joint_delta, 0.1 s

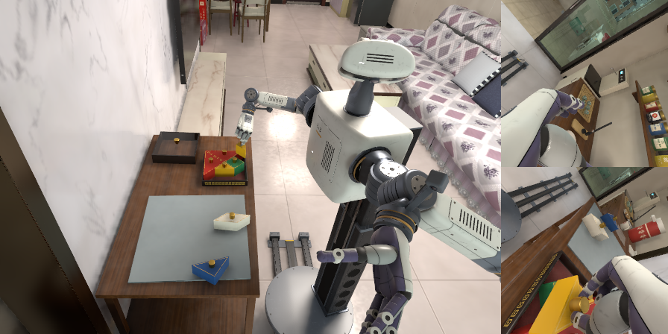R joints -47 40 56 100 101 -90 -113, 235 -535 149, 32 -3 -95, 21 98 4, 7, tips 15 30 124, 16 60 125, 7 44 70, -10 38 59, -21 40 56. L joints 83 109 -44 135 -128 84 -13, 400 528 636, 99 11 -7, 13 -92 36, 96, tips 15 12 123, 21 -106 124, 4 -106 125, -13 -107 122, -28 -104 102. Torso joints 806. Base. Camera 611 708 1048, -25 -73 -63, -96 29 5

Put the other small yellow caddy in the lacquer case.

R511493476482487512479493t503529488i505473486m500500500r499499500l501499500 B500500500
